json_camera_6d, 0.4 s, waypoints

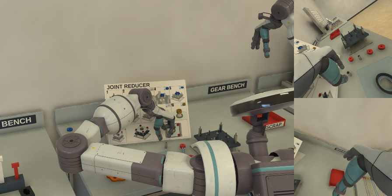R 540 -228 1834, -2 92 40, -14 -40 91, 119, tips 21 -13 152, 30 130 154, 6 130 155. L 85 180 1856, 2 91 42, -88 22 -43, 13, tips 21 -35 154, 23 -82 155, 9 -54 93. Base. Camera 959, 2 -92 -39
{"right": {"position": [0.540, -0.228, 1.834], "rotation": [-0.990, 0.038, -0.138, -0.142, -0.395, 0.907], "gripper": 0.119, "thumb": [0.021, -0.013, 0.152], "index": [0.030, 0.130, 0.154], "middle": [0.006, 0.130, 0.155]}, "left": {"position": [0.085, 0.180, 1.856], "rotation": [0.481, 0.356, -0.801, -0.877, 0.218, -0.429], "gripper": 0.013, "thumb": [0.021, -0.035, 0.154], "index": [0.023, -0.082, 0.155], "middle": [0.009, -0.054, 0.093]}, "base": [0.000, 0.000, 0.000]}

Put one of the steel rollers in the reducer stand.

{"right": {"position": [0.540, -0.228, 1.834], "rotation": [-0.990, 0.038, -0.138, -0.142, -0.395, 0.908], "gripper": 0.119, "thumb": [0.021, -0.013, 0.152], "index": [0.030, 0.130, 0.154], "middle": [0.006, 0.130, 0.155]}, "left": {"position": [0.090, 0.215, 1.865], "rotation": [0.480, 0.356, -0.802, -0.877, 0.218, -0.429], "gripper": 0.004, "thumb": [0.022, -0.043, 0.154], "index": [0.024, -0.074, 0.155], "middle": [0.008, -0.054, 0.094]}, "base": [0.000, 0.000, 0.000]}
